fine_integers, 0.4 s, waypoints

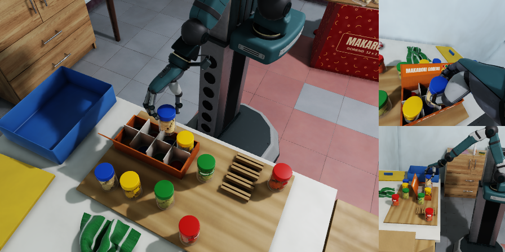R 32 -563 966, 31 -24 -92, -53 -85 4, 47, tips 16 16 124, 22 78 125, 4 78 125. Base. Camera 429 -975 1632, -37 49 -79, 79 61 0
3168,-56281,96576,28316,-8015,5518,4692,1555,1595,12396,2176,7755,12501,380,7820,12504,0,0,0

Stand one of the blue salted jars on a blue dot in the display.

3232,-56276,91589,28320,-7857,5443,3228,1653,3499,12023,2112,6509,12297,414,6977,12312,0,0,0
